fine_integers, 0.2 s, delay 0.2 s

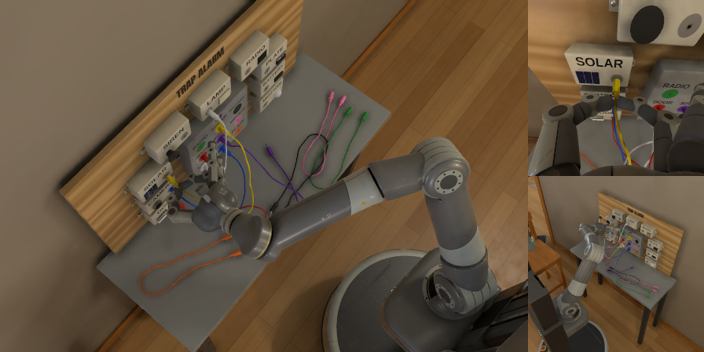R 700 358 246, 91 10 -40, 12 -99 1, 2, tips 0 -15 158, 30 125 157, 0 10 160, -30 122 160. Base. Camera 234 574 1490, 26 -28 -92, -70 -71 3
70018,35835,24554,-25716,-1547,-16911,182,0,-1497,15811,3034,12499,15671,0,1015,16042,-3034,12191,15951,0,0,0

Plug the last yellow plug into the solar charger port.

71154,35877,24879,-25718,-1546,-16910,59,0,-862,15509,3034,12299,15871,0,-16,15523,-3034,12291,15851,14,0,1
